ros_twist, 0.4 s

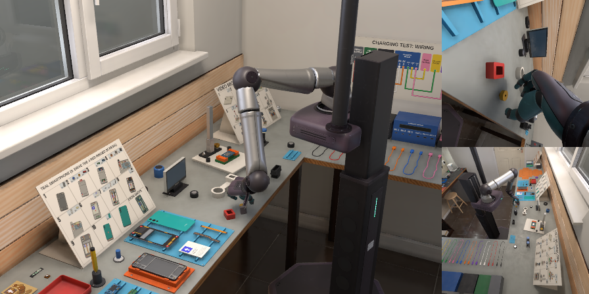R 219 332 43, 17 -62 -77, 97 25 1, 35, tips 15 13 124, 15 81 125, 6 43 74, -10 40 66, -22 39 60. Base. Camera -903 1639 1053, 62 -66 -42, -73 -68 -1

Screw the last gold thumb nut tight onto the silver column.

twist: {linear: {x: 0.003, y: -0.003, z: -0.049}, angular: {x: 0.00, y: 0.00, z: 0.00}}
gripper: {position: 0.014}
thumb: {thumb_x: 0.002, thumb_y: 0.036, thumb_z: 0.001}
index: {index_x: 0.000, index_y: -0.039, index_z: 0.000}
middle: {middle_x: 0.000, middle_y: 0.000, middle_z: 0.000}
ring: {ring_x: 0.000, ring_y: 0.000, ring_z: 0.000}
little: {little_x: 0.000, little_y: 0.000, little_z: 0.000}
cmd_vel: {linear: {x: 0.000, y: 0.000}, angular: {z: 0.000}}
